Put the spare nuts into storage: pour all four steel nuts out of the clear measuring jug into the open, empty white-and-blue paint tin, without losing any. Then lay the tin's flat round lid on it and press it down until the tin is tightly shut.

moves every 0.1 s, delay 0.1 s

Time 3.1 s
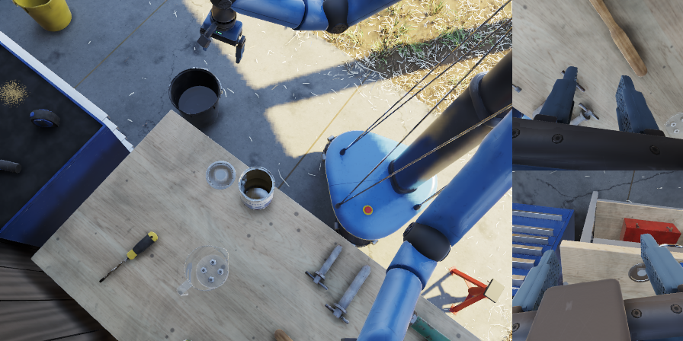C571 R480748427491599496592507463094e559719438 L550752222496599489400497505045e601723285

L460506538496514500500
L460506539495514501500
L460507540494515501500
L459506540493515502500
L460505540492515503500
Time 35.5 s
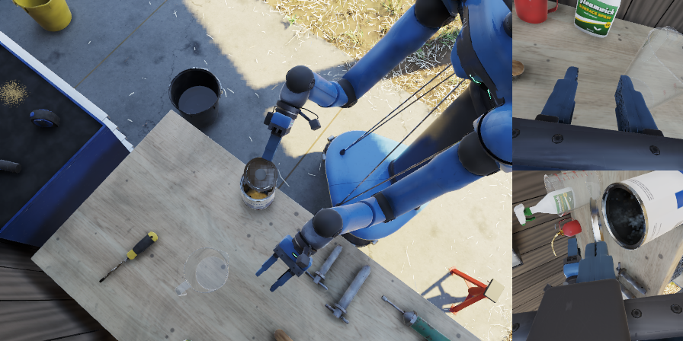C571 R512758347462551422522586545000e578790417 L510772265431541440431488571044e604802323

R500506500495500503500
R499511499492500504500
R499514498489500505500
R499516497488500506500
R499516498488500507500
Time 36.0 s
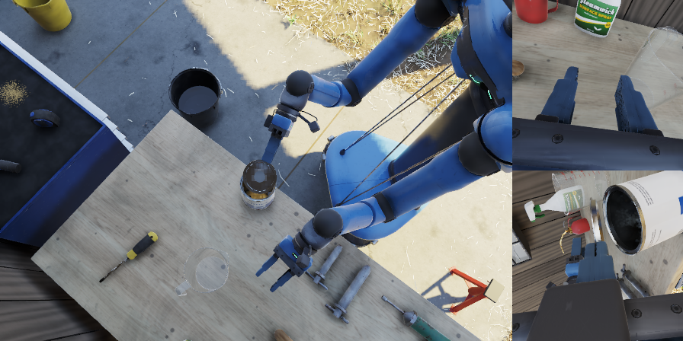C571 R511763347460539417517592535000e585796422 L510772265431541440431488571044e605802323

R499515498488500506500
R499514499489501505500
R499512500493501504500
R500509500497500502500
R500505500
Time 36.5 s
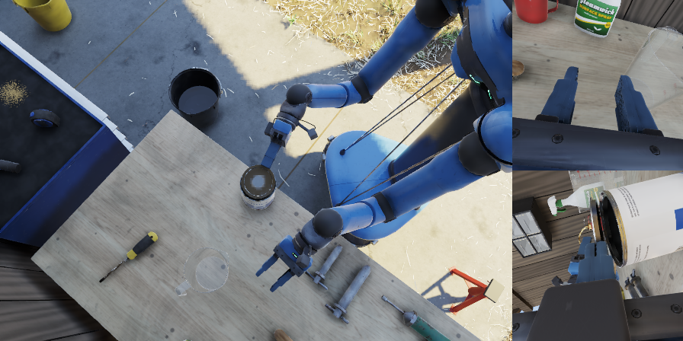C571 R511771346456518412508598516000e596803428 L510772265431541440431488571044e605802323

R500503500499500500500
hold
hold
hold
hold
hold
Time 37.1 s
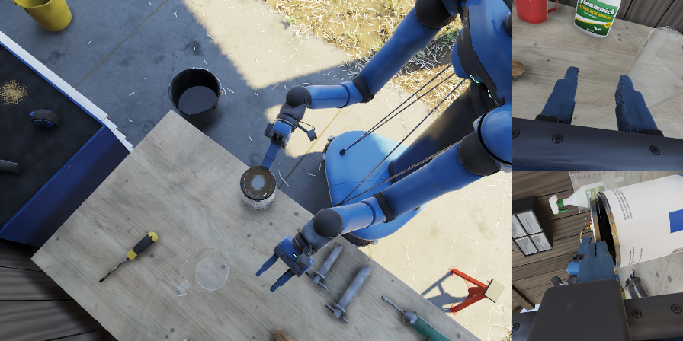C571 R511773346456517412507599515000e597804429 L510772265431541440431488571044e604802323

hold
R501499500
hold
hold
hold
R500500500500500500514
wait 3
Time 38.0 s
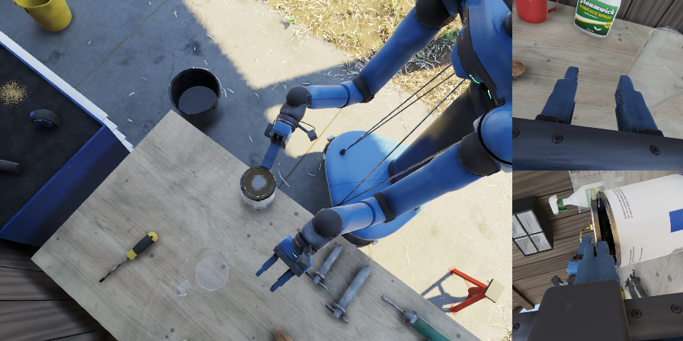C571 R511772346457517412507599515010e597804429 L510772265431541440431488571044e605802323

hold
hold
R500499500503500499500
R500500499507500497500
R500500499510500495500
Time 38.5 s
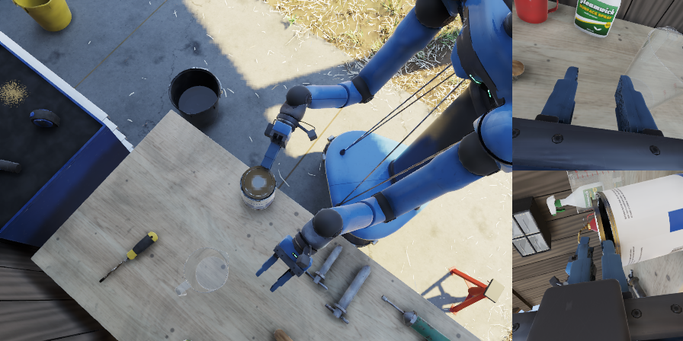C571 R511772346457520412508598518014e597803429 L510772265431541440431488571044e605802323

R500501499512500494500
R501500501510500495500
R502499504507500496500
R503500507504500498500
R504499508
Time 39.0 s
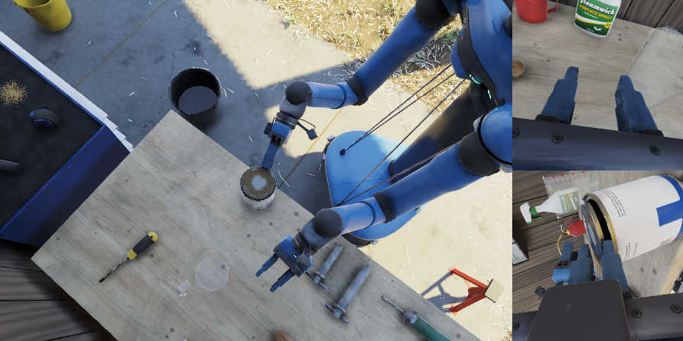C571 R511773347459538417517592534014e590800425 L510772265431541440431488571044e605802323

R504499507
R503497505
R502494503501500499500
R502489503502500499500
R500488500506500497500
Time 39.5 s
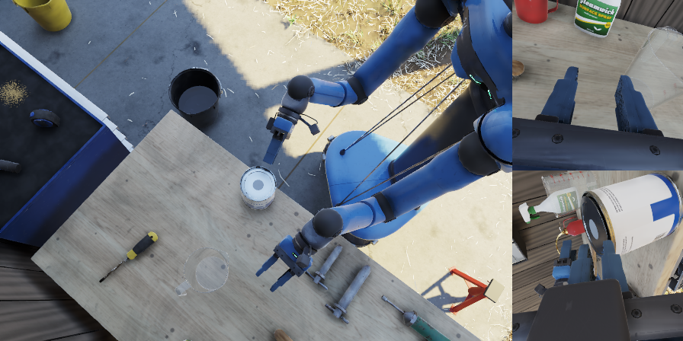C571 R513771350460540418517592536014e590800425 L510772265431541440431488571044e605802323

R498492496511500494500
R497495493515500492500
R497498492518500492500
R497499493516500492500
R498499495511500494500
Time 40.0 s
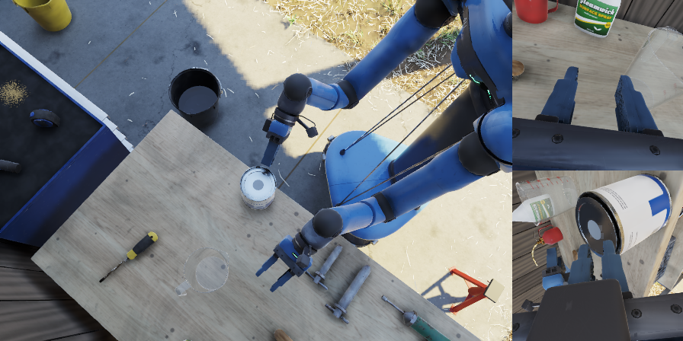C571 R512768347466563431527577557014e579791416 L510772265431541440431488571044e605802323

R499499498507500497500
hold
hold
hold
hold
R496500490502500499486
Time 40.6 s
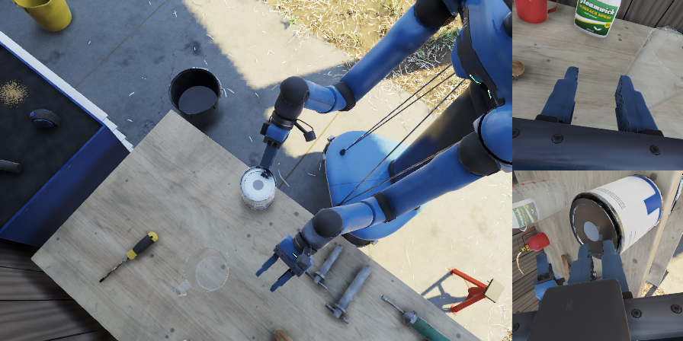C571 R511767346469570436531571563014e575785412 L510772265431541440431488571044e605802323

R491501480503500498500
R488502474504501497500
R486504472505501497500
R486503471506500498500
R486502471506500498500
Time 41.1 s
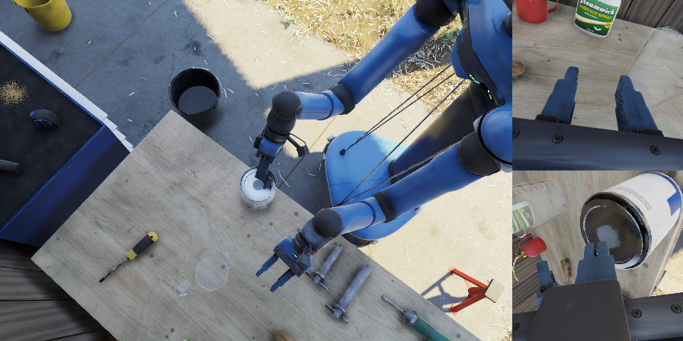C571 R506769335471576441534565568000e571778404 L510772265431541440431488571044e605802323

R486502471505500497500
R487503472505500497500
R490505480
R494507488502500499500
R497509495
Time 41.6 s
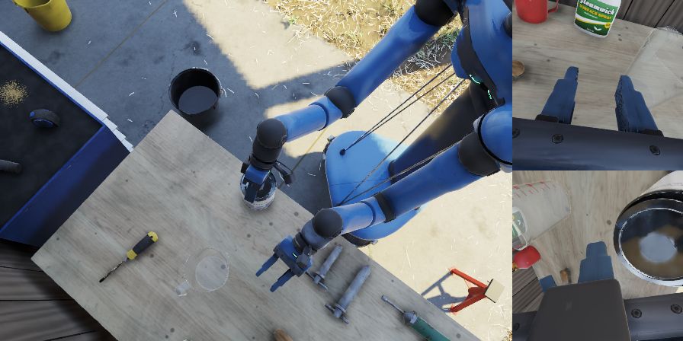C571 R499771321475582449537557574000e567763394 L510772265431541440431488571044e605802323

R499509499
R501507501
R501505502
R501503503
R502501503
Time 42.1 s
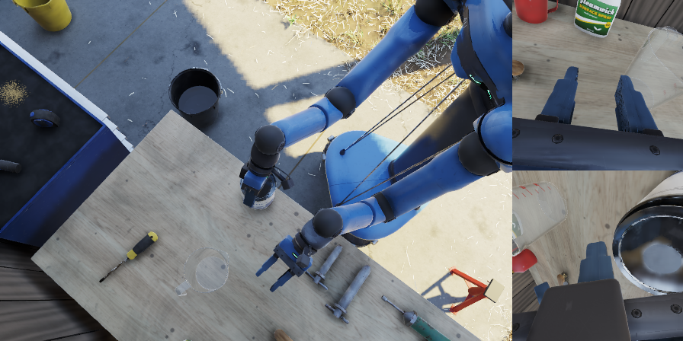C571 R499775319476583450537556574000e567764394 L510772265431541440431488571044e605802323

R502499503
R502499503
R502499504
R502500503
R501500503
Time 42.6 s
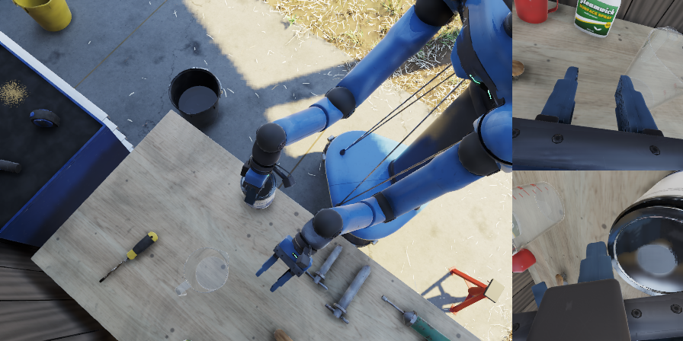C571 R499775321476583450537556574000e568766395 L510772265431541440431488571044e605802323

R502500503
hold
R501498501
R500493501
R501487501
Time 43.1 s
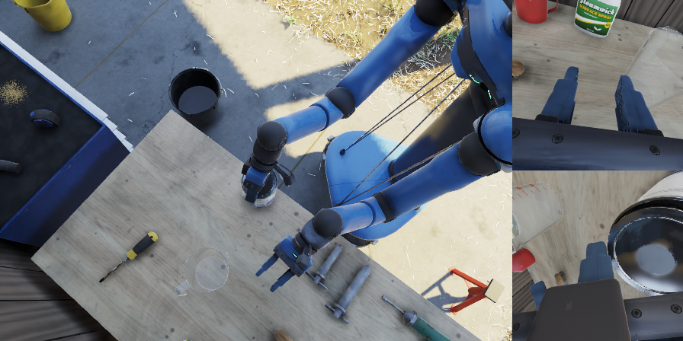C571 R500775322476583450537556574000e568766396 L510772265431541440431488571044e605802323

R503485506499500501500
R507486513497500502500
R511491523495500502500
R514495531494500503500
R515498534493500503500
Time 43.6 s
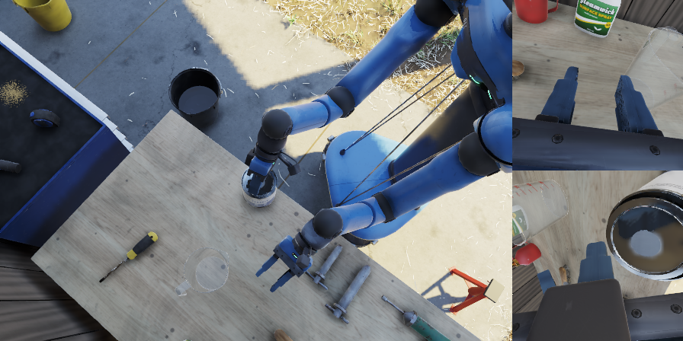C571 R503769328474580446536560572000e569770399 L510772265431541440431488571044e605802323

R516498533493500503500
R515498530494500503500
R512498525495500503500
R507499514
R502500504499500500500
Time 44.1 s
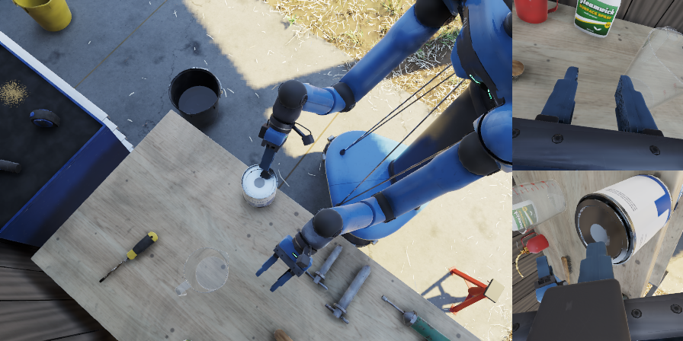C571 R510767345469571437532570564000e574784411 L510772265431541440431488571044e605802323

hold
hold
hold
hold
R499500496
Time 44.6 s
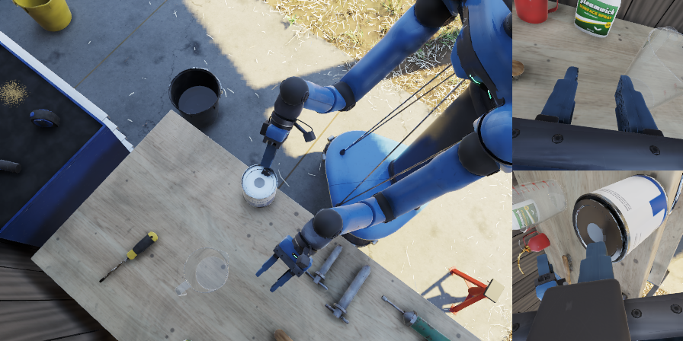C571 R511768346469571437532571563000e575785412 L510772265431541440431488571044e605802323

R496502491501500500500
R492505483502500499500
R490507478502499499500
R491509480
R494510485501500500500
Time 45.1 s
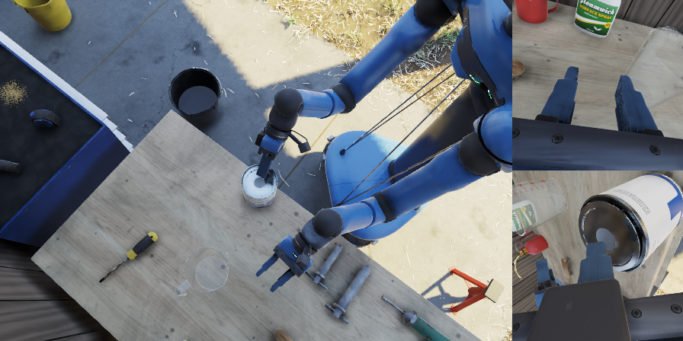C571 R507770338470573438532569565000e574782408 L510772265431541440431488571044e605802323

R497510492
R499509498
R500507500
R500504500
R500502500
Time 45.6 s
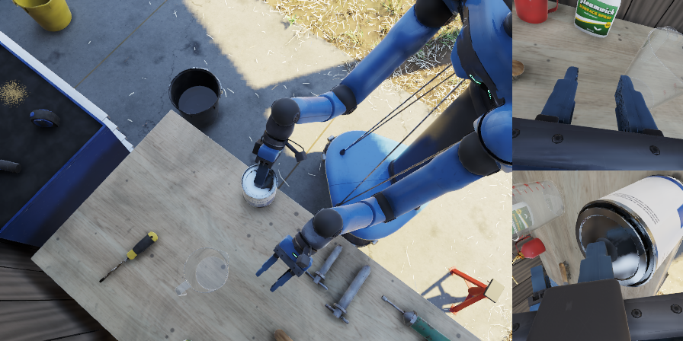C571 R506775335470573439532568566000e574782407 L510772265431541440431488571044e605802323

hold
hold
R500498500 L500497500
R500491500e500491500 L500491500e500491500
R500482500e500482500 L500482500e500482500
R501477500e500477500 L501477500e500478500
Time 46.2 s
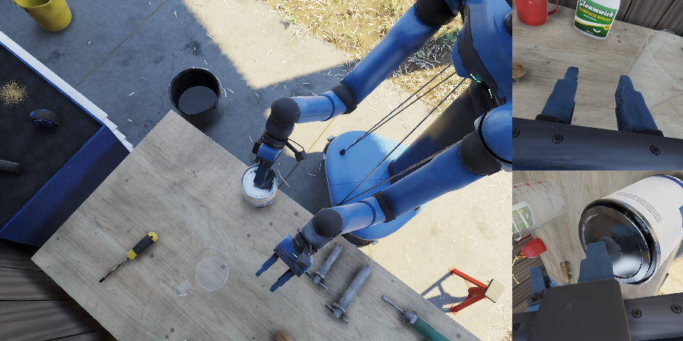C571 R506772335470573439532568566000e574781407 L510769265431541440431488571044e604800323

R502477501e500478499 L501477500e499478500
R501480500e500480500 L501480500e501480501
R500488500e501486500 L500488500e502486501
hold
hold
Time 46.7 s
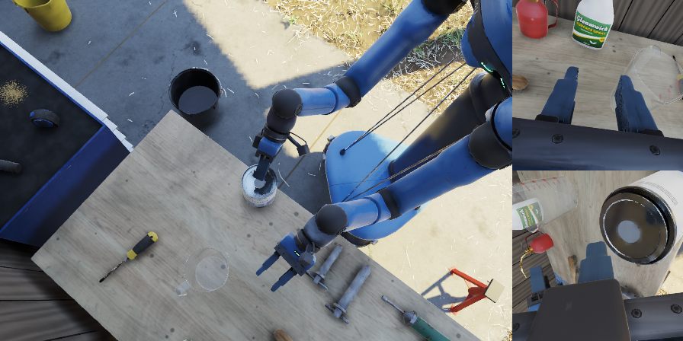C571 R506763335470573439532568566000e575770407 L510759265431541440431488571044e605789323

hold
hold
hold
R502499502 L500499504502501500476
R504500505 L500500508504504501500
R506502509 L499502514508508502500
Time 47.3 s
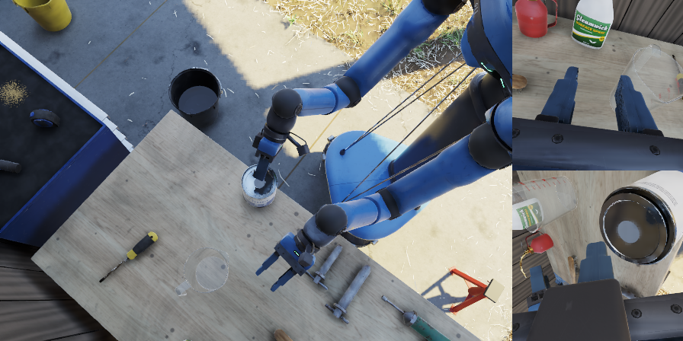C571 R506763335470573439532568566000e575770407 L510760266431542441431487571044e604789323

R510502513499500500500 L497504519512511502500
R513503516 L496506523515514502500
R513503518499500501500 L496508524517516502500
R512503517499500501500 L495510524518516501500
R511503514 L495510523518516500500
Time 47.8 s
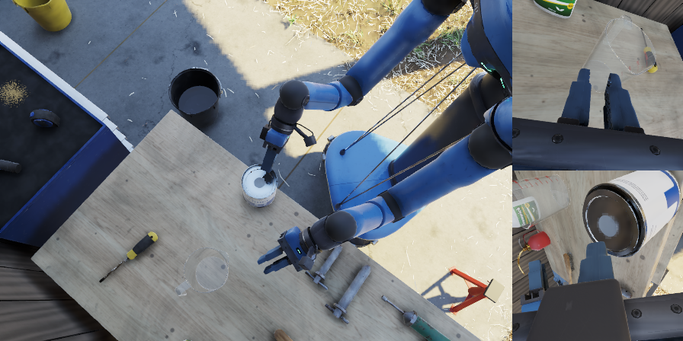C571 R512764343469572438532570564000e579776412 L508762276419550469449467579020e606790320

R508502509499500500500 L496511522519516499500
R504501505 L497512521519515499500
R502500503 L499510521519515499500
L501509522520515498500
L502509522520515498500
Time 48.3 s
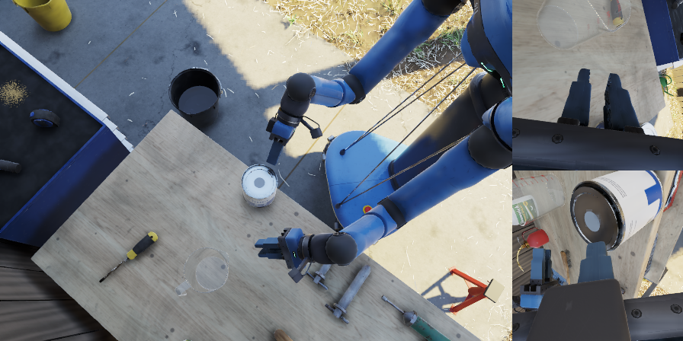C571 R515765347469571437531571564000e582780415 L506769288417554512471439574020e606788315

L503508523520514499500
L505506523520514499500
L507505524519514498500
L508503525519514498500
L509503525520514499500
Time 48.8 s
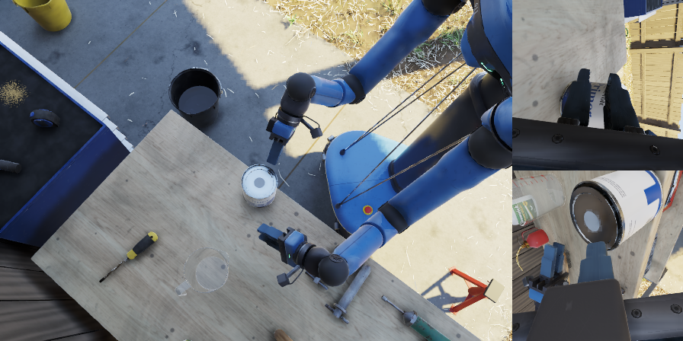C571 R515765347469571437531571564000e582779415 L508773301427544552486416552020e606787312

L511502525520514499500
L512501525519514499500
L512500523518513499500
L511500520515511499500
L507500515511507500500
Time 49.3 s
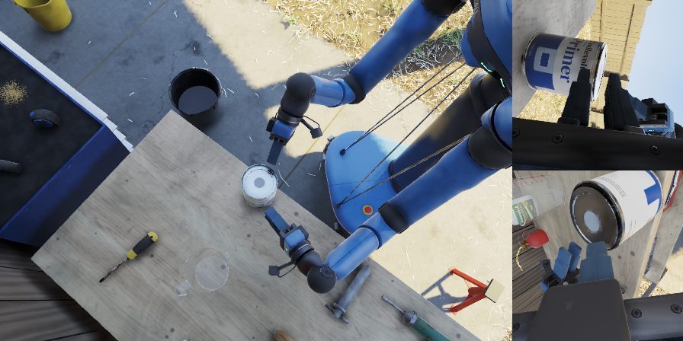C571 R515765347469571437531571564000e582779415 L514774314445520581494402520020e607788312

L505500509507504500500
L503500504
L501500501500501500500
L500500501500501500500
hold
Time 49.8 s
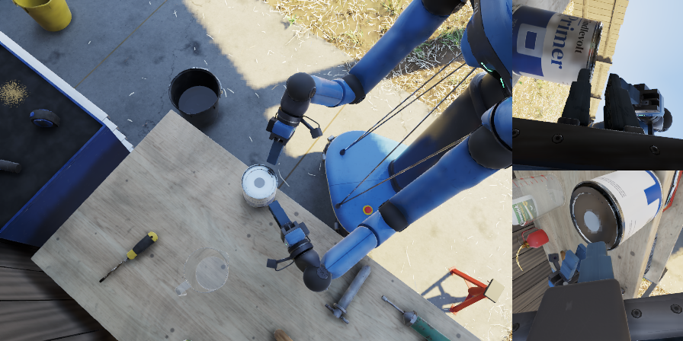C571 R515765347469571437531571564000e582779415 L516774319452511587495401509020e607788313

R500500500
L498501503502500501500
L496503506505500502500
L495505510506500503500
L494505511506500503500
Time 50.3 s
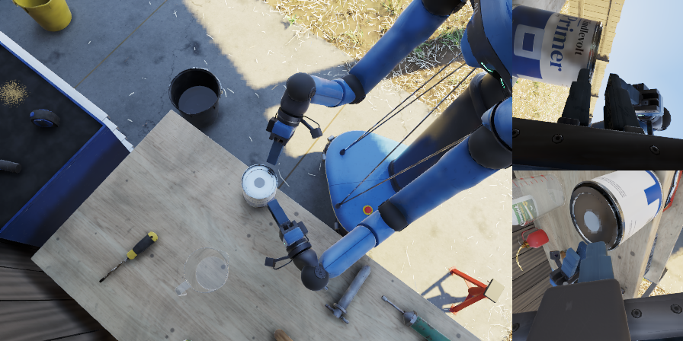C571 R515765347469571437531571564000e582779415 L515775320452507588497400506020e607788314

L495503510504500502500
L496501507
L498500504
L499500502
hold
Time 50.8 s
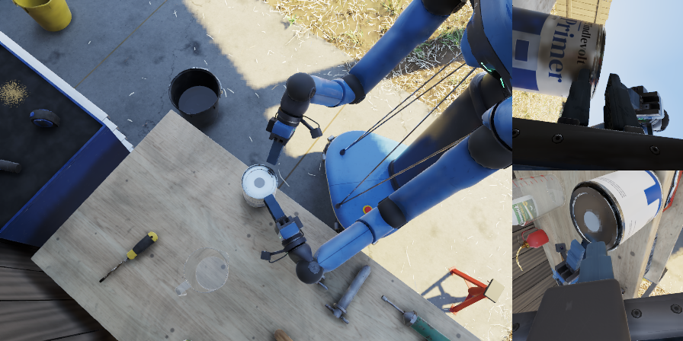C571 R515765347469571437531571564000e582779415 L512776325452500588500400500020e607789316

hold
L500500501
hold
L500499501
hold
hold
L500500501500500500480
hold
L500500500
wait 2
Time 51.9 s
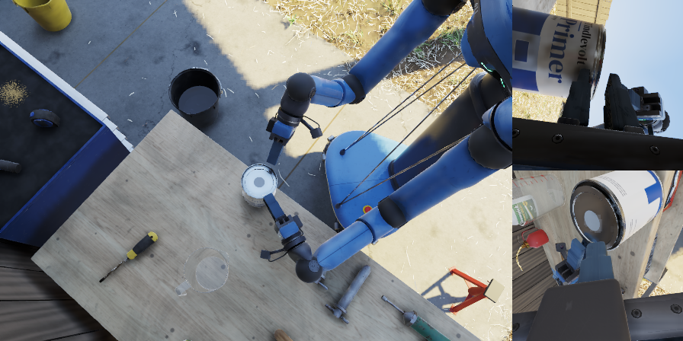C571 R515765347469571437531571564000e582779415 L512777325452500588500400500019e607789316

hold
hold
L500497500
L500495500
L500491500499500500500
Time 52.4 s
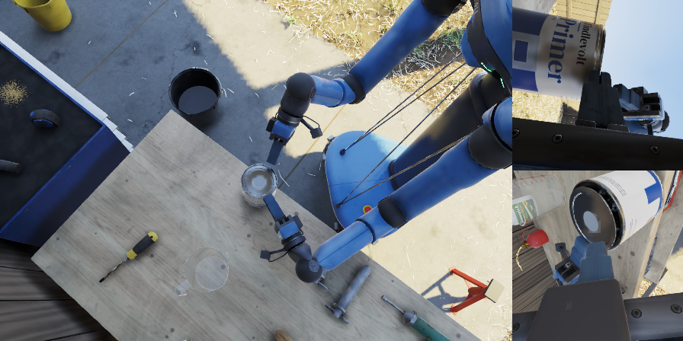C571 R515765347469571437531571564000e582779415 L512776325452500588500400500000e607789316

L500489501498500499500
L500491502494500497500
L501494503491500495500
L501496503491500495500
L501498502493500496500
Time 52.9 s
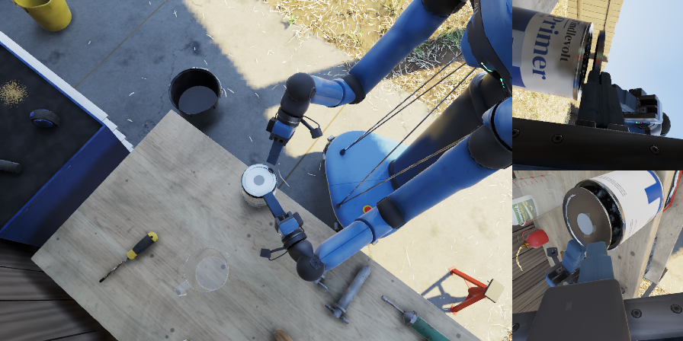C571 R515765347469571437531571564000e582779415 L512772326452509587495400508000e606788316

L500499501496500498500
hold
hold
L501500500
L501501500
L500502500
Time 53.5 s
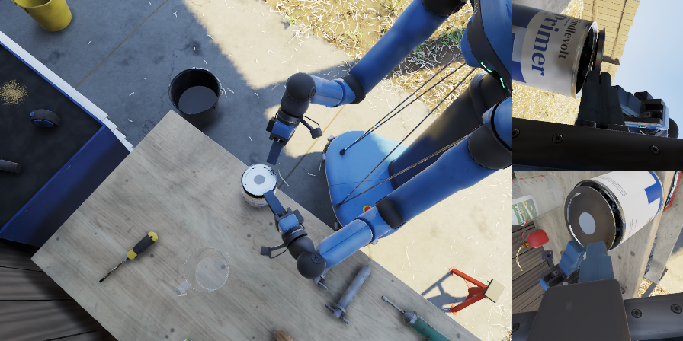C571 R515765347469571437531571564000e582779415 L512771327453517586491401515000e605788315

L500502500
L500502500
hold
hold
L501500500
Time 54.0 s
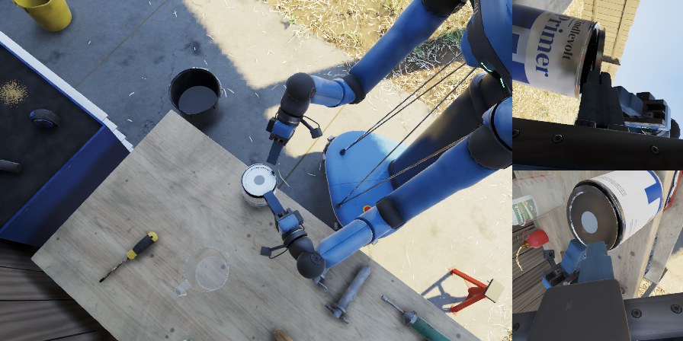C571 R515765347469571437531571564000e582779415 L512773327453517586491401515000e605788316

hold
hold
L500499500500500500514
hold
hold
L500500500
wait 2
L500500500499500499500
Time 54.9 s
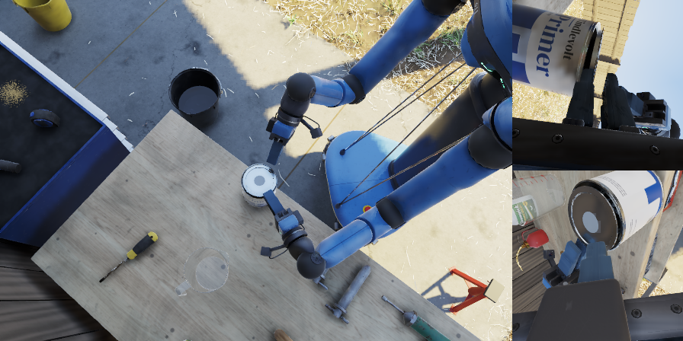C571 R515765347469571437531571564000e582779415 L512773326453517586491401515014e605788315

L500500500494500497500
L500500501489500494500
L501500500487500493500
L501500498488500494500
L503500495492500496500
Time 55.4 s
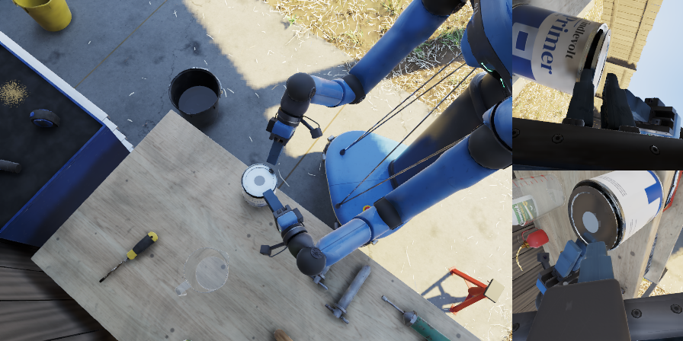C571 R515765347469571437531571564000e582779415 L512773326454532583484405528014e602786315

L505499492
L505498492
L504495493
L506487490501501501500
L509480484502501501500
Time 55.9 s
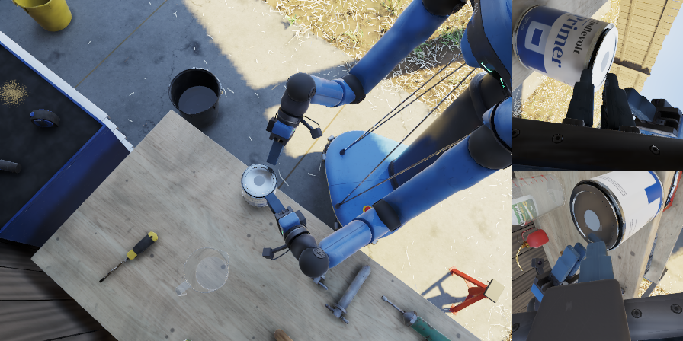C571 R515765347469571437531571564000e582779415 L514772323456539580481408534014e601785313

L511476479504500502500
L512475477505500503500
L511479481504500502500
L507486488503500501500
L503493495502500501500
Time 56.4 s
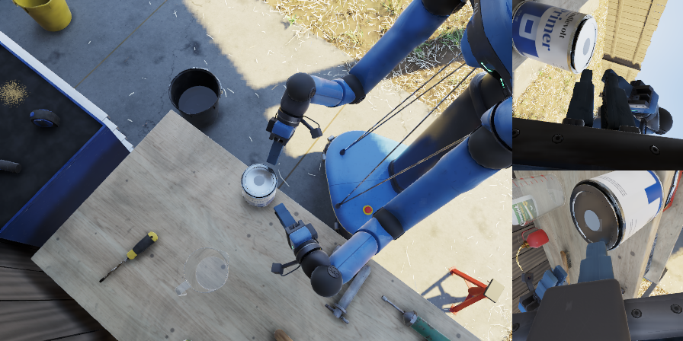C571 R515765347469571437531571564000e582779415 L520760312455533583484405529014e600782306

hold
hold
hold
R498501496
R494503492501500500500
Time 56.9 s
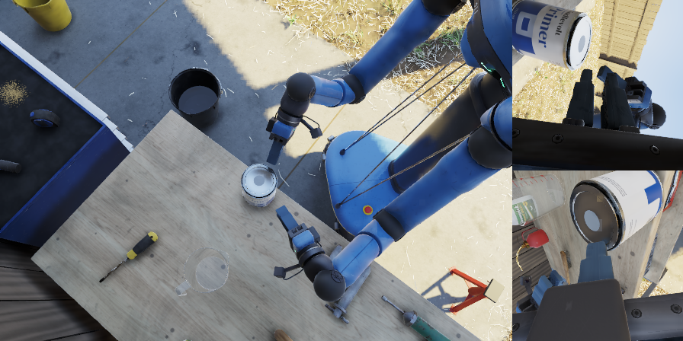C571 R515765347469571437531571564000e582779415 L521758311454531583485405527014e601782305

R488506485
R483509479501500499500
R483511479502500499500
R485512482
R490512488
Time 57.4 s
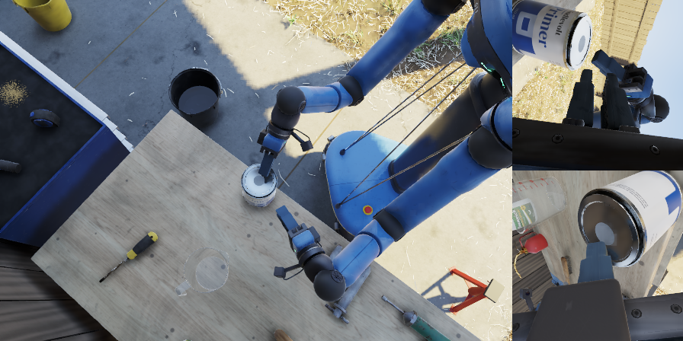C571 R508769339470573438532569565000e578775411 L521759311454531583485405527014e601782305

R496512494
R499511498
R500510500
R500512501
R500516501
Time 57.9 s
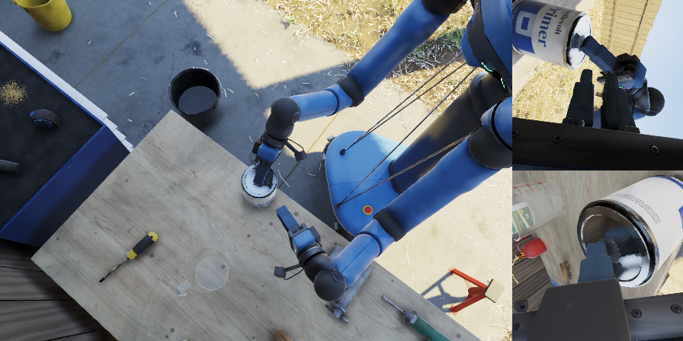C571 R506775335469572438531569565000e579775410 L521758311454531583485405527014e601782305

R500519501
R500522501
R500524501
R500524500
R499524500
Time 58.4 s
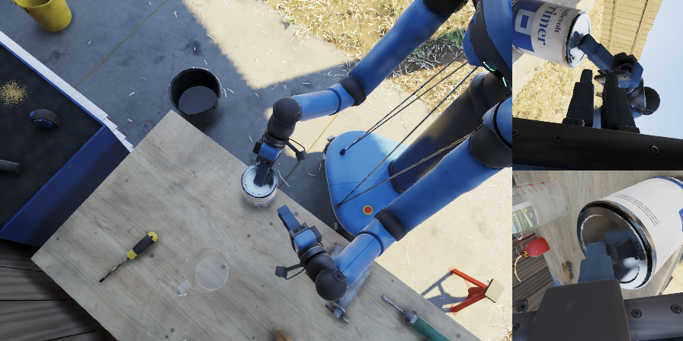C571 R506775335467570436530572563000e580776411 L522758311454531583485405527014e601782305

hold
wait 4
R500521500
R500517500
R499511500
R500505500
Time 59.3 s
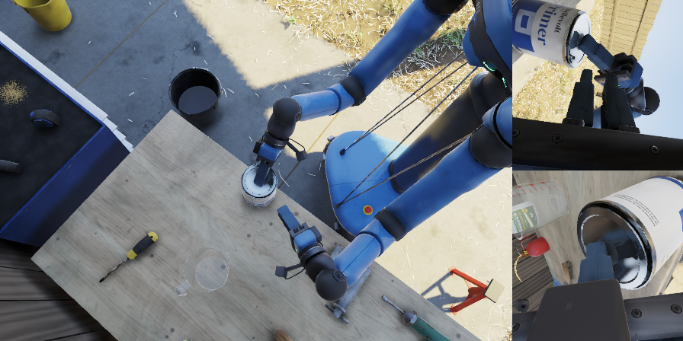C571 R506775335468570436530571563000e580776411 L521758311454531583485405527014e601782305

R500498500
R500491501
R505485506
R511482513500500500500
R517484520499500501500
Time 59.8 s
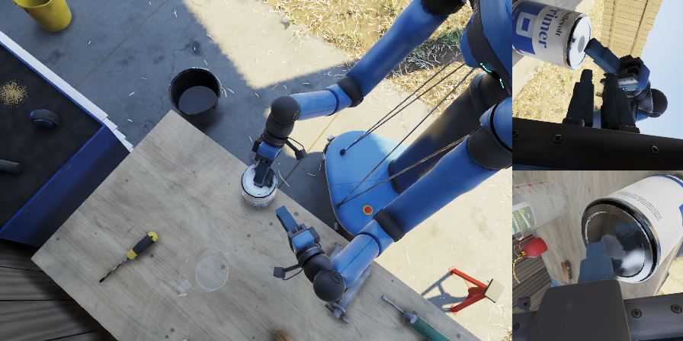C571 R506772336470573438532569565000e578775410 L520759311454531583485405527014e601782305

R519488524498500501500 L501500500
R517492522
R512495516499500500500
R506497508
hold
